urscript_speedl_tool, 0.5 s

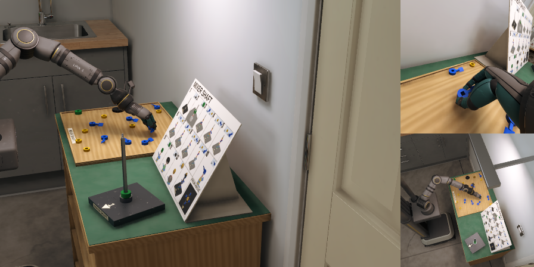R -176 722 1828, 35 87 36, 72 0 -70, 12, tips 13 20 105, 13 53 106, 6 37 58. Base. Camera 760, 0 38 93, 100 0 0

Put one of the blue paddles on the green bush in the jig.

speedl(in_tool([-0.069, 0.112, -0.161, -0.19, 0.01, 0.34]), a=5)
rq_move(255)
set_thumb([0.000, 0.000, 0.000])
set_index([0.000, 0.000, 0.000])
set_middle([0.000, 0.000, 0.000])
set_base([0.000, 0.000, 0.000])
